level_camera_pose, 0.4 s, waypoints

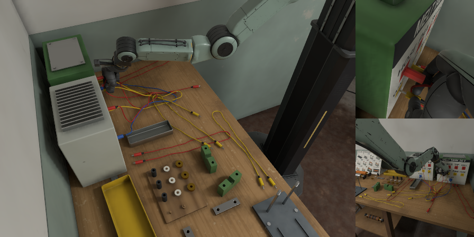R -300 730 824, -21 94 -25, -44 14 89, 0, tips 23 43 129, 24 67 131, 8 54 76, -13 52 67. Base. Camera 827, 0 74 67, 100 1 0
R425683456479594475456514589000t500500500i500500500m500500500r500500500 B500500500

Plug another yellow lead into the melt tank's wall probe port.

R424682455479594475456514589000t501506497i502492496
